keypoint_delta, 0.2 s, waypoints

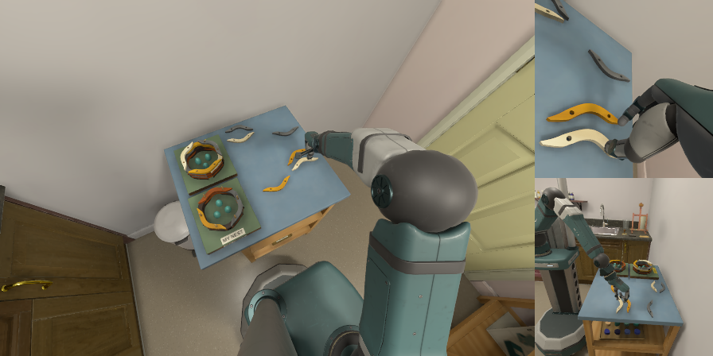R 166 681 464, 4 100 0, -6 1 100, 15, tips 15 26 125, 15 68 126, 6 44 74. Base. Head 62 63. Camera 740, 0 89 45, 100 0 0

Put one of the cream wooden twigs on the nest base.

R500525501500500505500500496t500500500i499501500m500500500 B501500500 E497499
